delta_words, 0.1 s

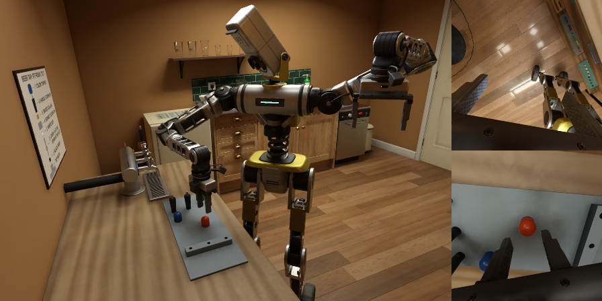R -108 553 919, 0 100 0, 63 0 -77, 43. L 416 218 765, 0 100 0, -91 0 41, 110. Base. Camera 641, -2 34 94, 100 5 0

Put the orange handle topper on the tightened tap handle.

R down 10 tipaway 0 B500500500
